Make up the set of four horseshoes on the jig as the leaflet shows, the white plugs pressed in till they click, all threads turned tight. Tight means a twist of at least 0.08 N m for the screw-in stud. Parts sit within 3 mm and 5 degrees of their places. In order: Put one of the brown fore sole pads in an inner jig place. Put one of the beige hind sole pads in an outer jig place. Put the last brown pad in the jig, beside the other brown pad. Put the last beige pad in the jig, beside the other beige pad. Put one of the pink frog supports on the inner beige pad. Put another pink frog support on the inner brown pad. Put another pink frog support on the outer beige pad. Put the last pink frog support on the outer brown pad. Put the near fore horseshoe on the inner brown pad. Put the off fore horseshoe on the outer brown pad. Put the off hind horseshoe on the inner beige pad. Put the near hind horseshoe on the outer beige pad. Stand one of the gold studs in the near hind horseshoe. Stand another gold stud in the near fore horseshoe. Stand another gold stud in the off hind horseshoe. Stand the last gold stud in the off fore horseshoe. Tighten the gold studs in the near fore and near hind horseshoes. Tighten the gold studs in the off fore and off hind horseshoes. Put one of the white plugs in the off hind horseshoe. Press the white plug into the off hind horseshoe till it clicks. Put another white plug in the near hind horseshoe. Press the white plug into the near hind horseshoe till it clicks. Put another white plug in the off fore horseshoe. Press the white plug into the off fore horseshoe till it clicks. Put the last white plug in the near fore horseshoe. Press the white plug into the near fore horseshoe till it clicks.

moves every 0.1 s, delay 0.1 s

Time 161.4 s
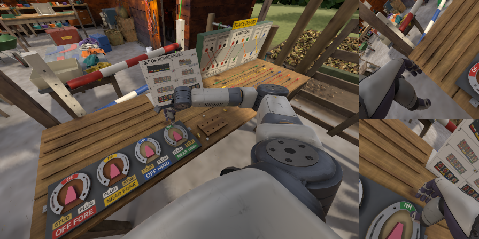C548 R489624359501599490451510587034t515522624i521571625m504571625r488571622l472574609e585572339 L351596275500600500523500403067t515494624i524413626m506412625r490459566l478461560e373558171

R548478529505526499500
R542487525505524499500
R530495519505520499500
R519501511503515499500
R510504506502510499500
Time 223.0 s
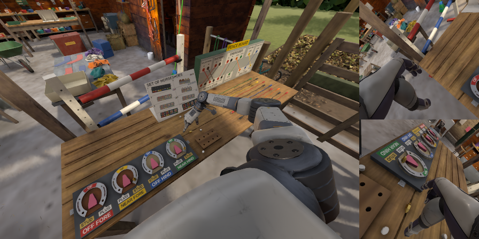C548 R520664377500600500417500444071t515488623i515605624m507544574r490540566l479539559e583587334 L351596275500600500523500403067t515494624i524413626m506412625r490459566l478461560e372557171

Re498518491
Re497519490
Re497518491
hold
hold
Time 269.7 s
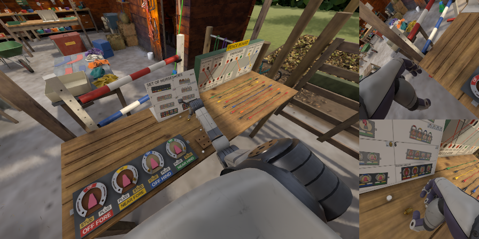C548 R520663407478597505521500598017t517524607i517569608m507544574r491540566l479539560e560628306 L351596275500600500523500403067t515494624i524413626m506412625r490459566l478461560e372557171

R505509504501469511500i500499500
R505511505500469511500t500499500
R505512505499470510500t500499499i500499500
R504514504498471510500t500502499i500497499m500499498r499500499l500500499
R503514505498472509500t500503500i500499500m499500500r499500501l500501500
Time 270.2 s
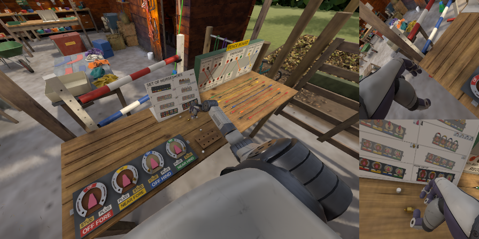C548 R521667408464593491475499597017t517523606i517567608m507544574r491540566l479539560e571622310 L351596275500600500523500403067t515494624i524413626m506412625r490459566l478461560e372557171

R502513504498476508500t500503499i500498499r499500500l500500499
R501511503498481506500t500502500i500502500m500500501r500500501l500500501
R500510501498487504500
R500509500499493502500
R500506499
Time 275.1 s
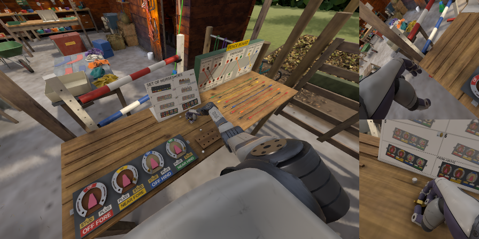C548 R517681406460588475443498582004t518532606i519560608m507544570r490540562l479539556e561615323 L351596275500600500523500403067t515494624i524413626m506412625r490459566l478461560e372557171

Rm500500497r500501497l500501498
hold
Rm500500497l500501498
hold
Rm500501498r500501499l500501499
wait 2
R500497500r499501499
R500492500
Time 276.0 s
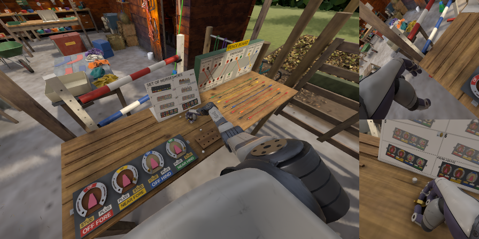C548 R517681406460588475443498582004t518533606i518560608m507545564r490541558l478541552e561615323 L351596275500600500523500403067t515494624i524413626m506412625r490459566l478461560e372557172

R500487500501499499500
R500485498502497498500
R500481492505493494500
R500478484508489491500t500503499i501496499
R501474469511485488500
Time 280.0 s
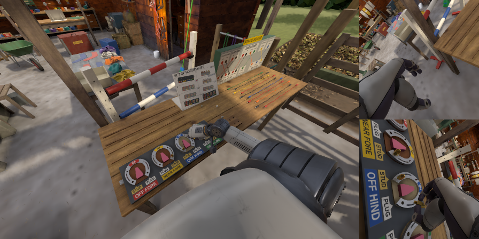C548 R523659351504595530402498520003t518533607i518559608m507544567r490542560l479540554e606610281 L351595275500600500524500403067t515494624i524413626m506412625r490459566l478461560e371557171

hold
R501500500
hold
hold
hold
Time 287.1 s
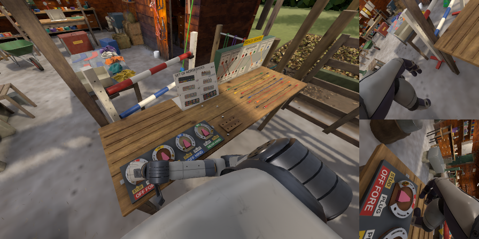C548 R455652302490588547404503473013t517527607i517567608m507543574r490540566l479539560e559631298 L351596275500600500523500403067t515494624i524413626m506412625r490459566l478461560e372557171

R523493526473484491500
R518497524475485490500
R512500518479488490500
R507502511484491492500
R504503506489494495500
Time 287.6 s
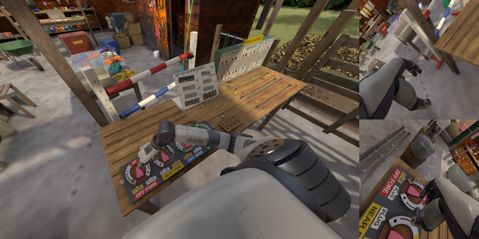C548 R465650311497600508414501449013t517527607i517567608m507543574r490540566l479539560e566617318 L351596275500600500524500403067t515494624i524413626m506412625r490459566l478461560e372557171

R502503503493496497500
R501502501
hold
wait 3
Lt500501500i499497500m500505499
Lt500507501i496492501m499521492
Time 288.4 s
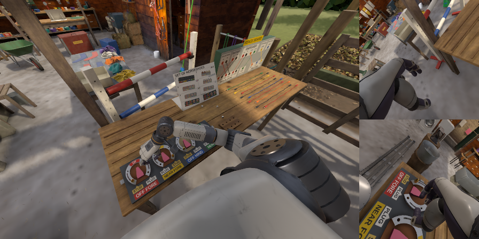C548 R466651312500600500416500445013t517527607i517567608m507543574r490540566l479539560e564616321 L351596275500600500523500403067t515494624i524413626m506412625r490459566l478461560e372557171

Lt500513500i493486500m499536475
Lt500515499i493486498m500537461
Lt501511498i495491497m500523460
Lm501509478
Lm501503492
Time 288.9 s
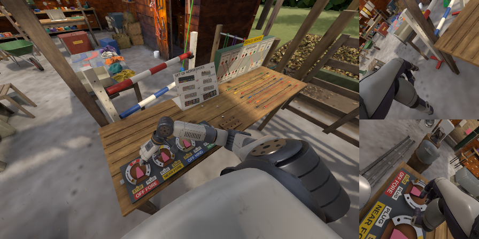C548 R466651312500600500416500445013t517527607i517567608m507543574r490540566l479539560e564616321 L351596275500600500523500403068t515510624i517398625m505455587r490459566l478461560e372557171

Lt500501500m500500495
hold
hold
Rt501497505i499505507 Lm500500499
Rt500485515i497518516
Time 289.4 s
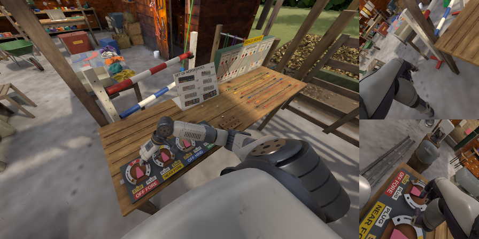C548 R466651312500600500416500445013t517527607i517567608m507543574r490540566l479539560e564616321 L351596275500600500523500403070t515512623i516399625m506456574r490459566l478461560e372557171

Rt502472517i498532515
Rt498467510i499531507
Rt498475502i501519500
Rt497487499i501508499
hold
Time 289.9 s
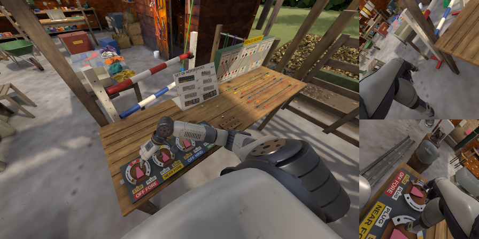C548 R466651312500600500416500445065t517493624i515603624m507543574r490540566l479539560e564616321 L351596275500600500523500403069t515512623i516399625m506456574r490459566l478461560e372557171

hold
hold
B500497500
B500487500
B500472500
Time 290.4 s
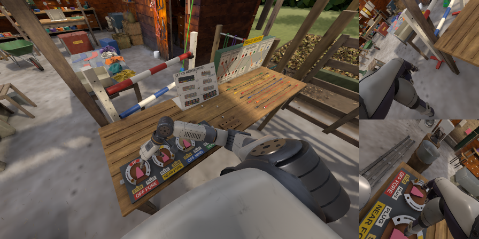C548 R466651312500600500416500445071t515488623i515606624m507543574r490540566l479539560e565616322 L351596275500600500523500403070t515512623i516399625m506456574r490459566l478461560e374558172

B501458500
B501447500
B500441500
B500441500
B500445500
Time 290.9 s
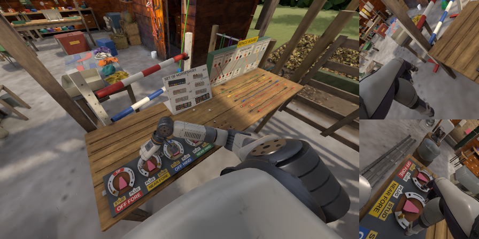C548 R466651312500600500416500445071t515488623i515606624m507543574r490540566l479539560e561616318 L351596275500600500523500403070t515512623i516399625m506456574r490459566l478461560e369557169

B500453500
B501465500
B501481500
hold
hold
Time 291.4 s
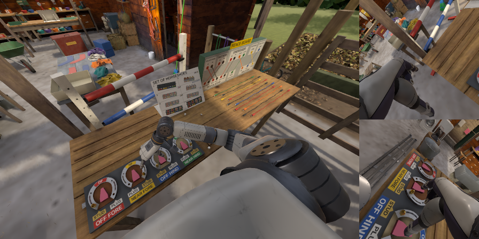C548 R465651311499600499416499445071t515488623i515606624m507543574r490540566l479539560e562616319 L350595274499600500524500403070t515512623i516399625m506456574r490459566l478461560e371557170

hold
hold
hold
hold
hold
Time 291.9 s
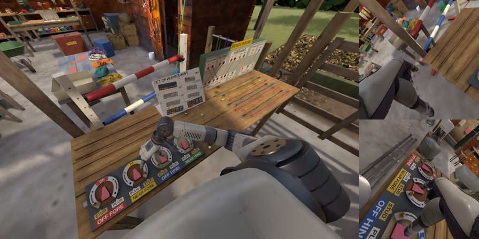C548 R466651312500600500416500445071t515488623i515606624m507543574r490540566l479539560e564616320 L351596275500600500523500403070t515512623i516399625m506456574r490459566l478461560e372557171

hold
hold
hold
hold
hold
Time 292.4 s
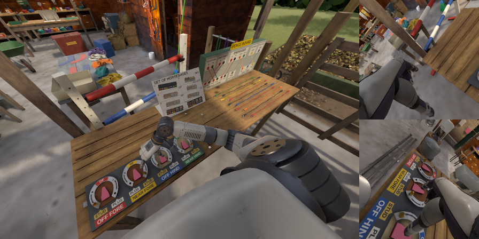C548 R466651312500600500416500445071t515488623i515606624m507543574r490540566l479539560e564616321 L351596275500600500523500403070t515512623i516399625m506456574r490459566l478461560e372557171

hold
hold
Le500505501
Re500502501 Le500509501
Le501512501
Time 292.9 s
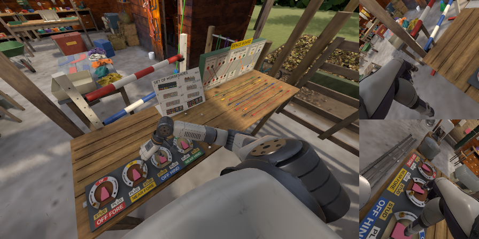C548 R466650312500600500416500445071t515488623i515606624m507543574r490540566l479539560e564616321 L351595275500600500524500403070t515512623i516399625m506456574r490459566l478461560e372557172

Le500511503
Le500512504
Le500515505
Le501518504
Le501520506
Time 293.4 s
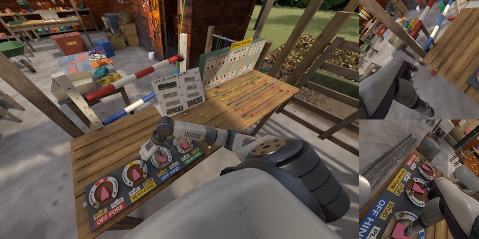C548 R466650312500600500416500445071t515488623i515606624m507543574r490540566l479539560e564616321 L351596275500600500523500403070t515512623i516399625m506456574r490459566l478461560e373566173

Le502523506
Le502525509
Le503528512
Le504532515
Le505531516
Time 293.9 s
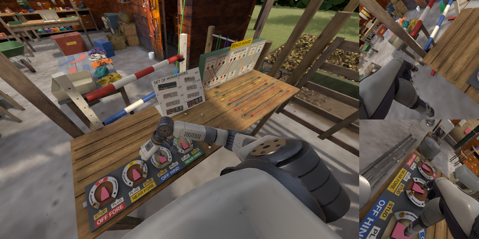C548 R466651312500600500416500445071t515488623i515606624m507543574r490540566l479539560e564616321 L351596275500600500523500403070t515512623i516399625m506456574r490459566l478461560e373575176

hold
hold
hold
hold
hold
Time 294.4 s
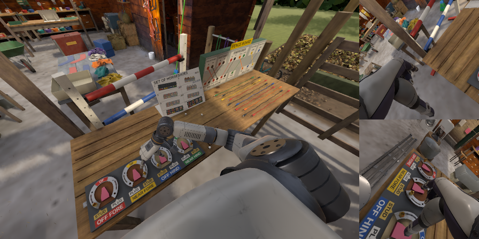C548 R466651312500600500416500445071t515488623i515606624m507543574r490540566l479539560e564616321 L351596275500600500523500403070t515512623i516399625m506456574r490459566l478461560e375583180

R501498501500496500500t500506501i500488502 L507500502500496500500t500489501i500506500
R503496502500490500500t500511501i500483502 L515501504500492500500t500484501i500511500
R508494505500481500500t500515501i500484501 L528507508500489500500t500485501
R513494509500473500500t500513500i500489500 L539514511500488500500t500488500i500510500
R521495515500466500500t500512500i500489500 L550522514500487500500t499487500i499512500
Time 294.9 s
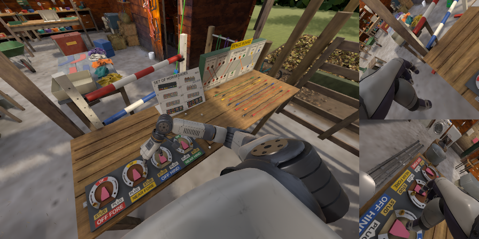C548 R468649313500600500427500432050t515501625i515589626m507543574r490540566l479539560e563614323 L358597277500600500534500406049t515496624i516410625m506456574r490459566l478461560e375584180

R529496520500461500500t500513500i500488500 L556526515500488500500t499487500i499512500
R538497525500459500500t500513500i500489500 L559529516500489500500t500489500i500511500
R543499528500458499500t500511500i500488500 L558530516500489500500t500491500i500512500
R547502531500458499500t500509500i500489500 L558531516500490499500t500492500i500512500
R548504532500458499500t500509500i500494500e507474517 L558532516500490499500t500491500i500506500
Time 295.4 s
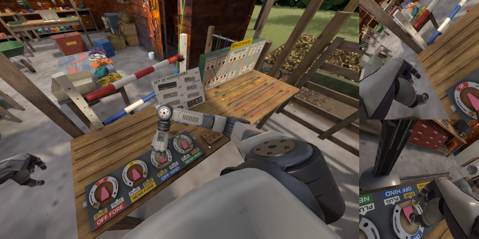C548 R484648324500600500484500401023t515519624i515571626m507543574r490540566l479539560e562606331 L385611284499600500552501414023t515480625i515427626m506456574r490459566l478461560e378595188

R549507533500458499500t500499500e510463522 L558533515500491500500t500497500i500505500
R549508533500457499500t500504499i500493498m500500498r500500499l500500499e511455524 L558534515500491500500t500496500
R547511531500458500500t500504500i500498500m499500500r500500501l501500500e509456521 L556534515499491500500t500498499i500505499
R544513528500458500500t500505500l501500500e506463516 L556534515499491500500t501491498i501510498m500500498r500500498l501500499
R537515524500460500500t500501500m500500501r500500501l500500501e504474510 L555535515500491500500t500498500i500501500m500500501r500501500l501500500
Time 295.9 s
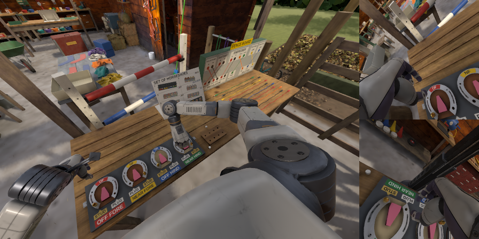C548 R507651339499600500552500414012t515526624i515564625m506543574r490540566l479539559e567589340 L413627291500600500564500423012t515473624i515435625m506456574r490459566l478461560e389613205

R530515519500462499500t500504499i500496499m500500499r500500499l500500499e500482507 L555536515500491500500m500500501r500500501
R521515514500467499500t500501500i499500500m500501500r500500499l499500500e498487505 L555538515500490500500i499495501r500500501
R513513509500473500500l500500499e497493503 L553538514500489500500
R506512505500483500500m500500501l500500501e497499501 L550539513500489500500
R504511502500492500500r500500501l501500500 L546538512500489500500
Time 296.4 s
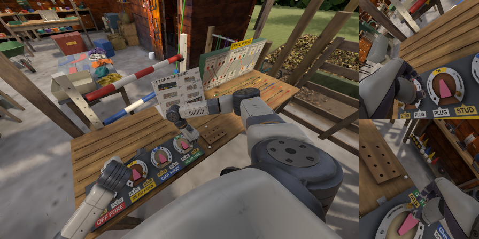C548 R519658347500600500589500454011t515528624i515565626m506544574r490540566l478539559e568580344 L439645298500600500576500435011t515471624i515435626m506456575r490460566l479461560e409626219

R502508501 L538535510500489500500
L528530508500489500500
L517523504
L509516502500497500500
L503509500
